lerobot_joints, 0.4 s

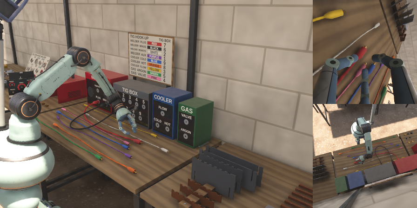R joints 1 43 98 116 -57 18, 491 -199 71, -4 -75 -66, -86 -31 41, 39, tips 0 -28 147, 24 14 146, -24 14 147. Torso joints 276. Base. Camera -529 -1393 782, 68 66 -33, 70 -71 1
{"j1.pos": 1.2, "j2.pos": 42.6, "j3.pos": 97.9, "j4.pos": 116.3, "j5.pos": -56.6, "j6.pos": 18.2, "grip.pos": 28, "thumb_x.pos": 0.0, "thumb_y.pos": -27.6, "thumb_z.pos": 146.7, "index_x.pos": 23.9, "index_y.pos": 14.0, "index_z.pos": 146.4, "middle_x.pos": -24.1, "middle_y.pos": 14.0, "middle_z.pos": 146.7, "t1.pos": 276.1, "forward.pos": 0.0, "left.pos": 0.0, "turn_left.pos": 0.0}

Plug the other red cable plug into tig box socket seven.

{"j1.pos": 4.1, "j2.pos": 46.0, "j3.pos": 96.5, "j4.pos": 112.1, "j5.pos": -54.0, "j6.pos": 10.5, "grip.pos": 28, "thumb_x.pos": 0.0, "thumb_y.pos": -27.8, "thumb_z.pos": 146.4, "index_x.pos": 24.4, "index_y.pos": 13.7, "index_z.pos": 146.2, "middle_x.pos": -24.0, "middle_y.pos": 14.0, "middle_z.pos": 146.3, "t1.pos": 276.0, "forward.pos": 0.1, "left.pos": -0.1, "turn_left.pos": 0.0}
